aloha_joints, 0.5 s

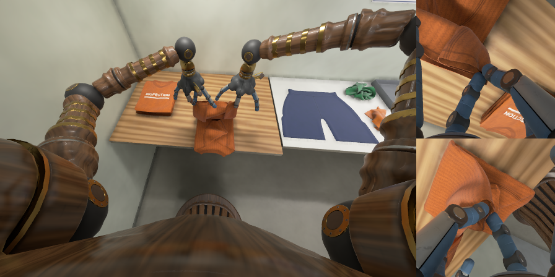R joints 32 108 -113 103 104 -62 -103, 677 -107 1046, 1 3 -100, -97 23 0, 0, tips 0 -7 180, 116 0 177, 0 13 179, -116 0 177. L joints 40 74 -82 105 77 -100 49, 670 136 1047, 0 -3 -100, -97 23 -1, 0, tips 0 6 181, 123 0 175, 0 -13 181, -116 0 177. Torso joints 402. Base. Head 5 60. Camera 106 6 1629, 49 4 -87, 9 -100 0
[0.696, 1.291, -1.433, 1.826, 1.338, -1.738, 0.859, 0.00, 0.000, 0.006, 0.181, 0.123, 0.000, 0.175, 0.000, -0.013, 0.181, -0.116, 0.000, 0.177, 0.558, 1.885, -1.976, 1.792, 1.820, -1.087, -1.799, 0.00, 0.000, -0.007, 0.180, 0.116, 0.000, 0.177, 0.000, 0.013, 0.179, -0.116, 0.000, 0.177, 0.402, 0.000, 0.000, 0.000, 0.086, 1.047]

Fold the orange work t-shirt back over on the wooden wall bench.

[0.748, 1.252, -1.473, 1.935, 1.269, -1.718, 0.908, 0.00, 0.000, -0.022, 0.162, 0.130, 0.000, 0.170, 0.000, 0.026, 0.152, -0.115, 0.000, 0.177, 0.587, 1.891, -2.004, 1.895, 1.720, -1.026, -1.700, 0.00, 0.000, 0.020, 0.161, 0.116, 0.000, 0.177, 0.000, -0.024, 0.153, -0.116, 0.000, 0.176, 0.402, 0.000, 0.000, 0.000, 0.085, 1.047]
